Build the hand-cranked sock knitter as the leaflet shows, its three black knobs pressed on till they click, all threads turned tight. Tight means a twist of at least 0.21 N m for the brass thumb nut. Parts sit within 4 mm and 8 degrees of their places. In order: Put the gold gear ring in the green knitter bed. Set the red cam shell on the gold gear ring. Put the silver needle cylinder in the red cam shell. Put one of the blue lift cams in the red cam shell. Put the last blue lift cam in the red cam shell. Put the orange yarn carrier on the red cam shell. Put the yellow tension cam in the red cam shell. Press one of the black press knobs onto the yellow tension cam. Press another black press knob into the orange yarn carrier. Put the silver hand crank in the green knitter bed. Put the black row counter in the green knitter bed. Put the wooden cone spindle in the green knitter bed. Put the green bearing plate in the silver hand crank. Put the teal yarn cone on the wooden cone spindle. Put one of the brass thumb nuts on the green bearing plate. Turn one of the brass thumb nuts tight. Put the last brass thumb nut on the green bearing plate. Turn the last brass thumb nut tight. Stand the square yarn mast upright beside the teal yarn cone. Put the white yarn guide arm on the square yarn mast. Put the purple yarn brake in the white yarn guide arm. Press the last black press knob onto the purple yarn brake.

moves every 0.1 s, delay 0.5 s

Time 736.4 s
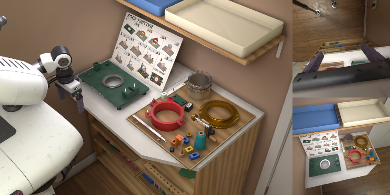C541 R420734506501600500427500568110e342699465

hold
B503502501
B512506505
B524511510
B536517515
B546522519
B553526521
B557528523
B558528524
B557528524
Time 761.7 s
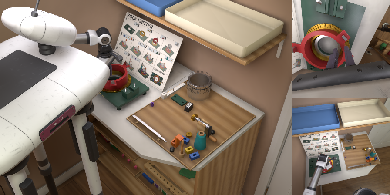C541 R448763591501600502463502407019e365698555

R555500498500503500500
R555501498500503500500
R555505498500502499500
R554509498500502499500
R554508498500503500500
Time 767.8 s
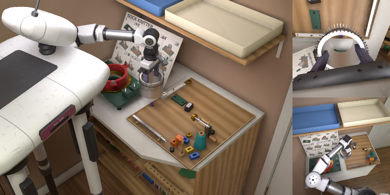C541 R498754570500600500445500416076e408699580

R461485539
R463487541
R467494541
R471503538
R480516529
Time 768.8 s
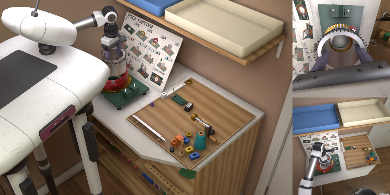C541 R453743603500600499445500416076e374703565

R501505500
hold
R500497499
hold
hold
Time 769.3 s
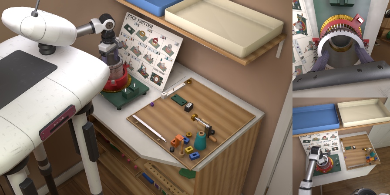C541 R450757608500600500445500416076e371710565

hold
R500501500
R500504500
R500506500
R500504500
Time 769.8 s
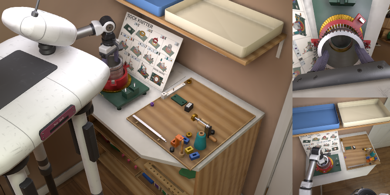C541 R450759608500600500445500416076e371711565

R500504499
R500503499
hold
hold
hold
R500502500
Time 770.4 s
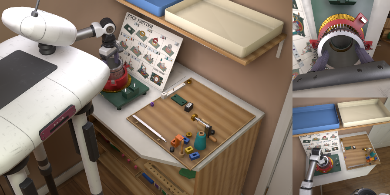C541 R450762608500600500445500416076e371712565

R500506500
R500506500
R500503500
hold
R500499499
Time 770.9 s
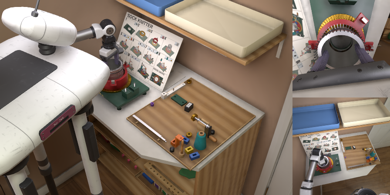C541 R450763608500600500445500416076e371713565

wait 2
R500499500500501500490
R500499500500500500490
R500499500501500499490
hold
R500499500
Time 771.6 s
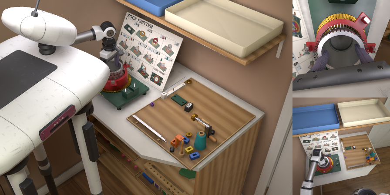C541 R450766608500600499445499416076e371715566

R500499500500500500500
hold
hold
R500500500501500499503
hold
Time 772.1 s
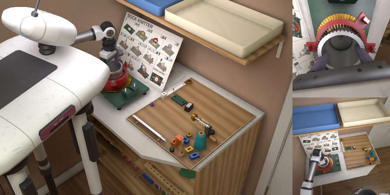C541 R450766608500600500445500417076e370715565

R500500500500500500500
hold
hold
R500496500
R500491500
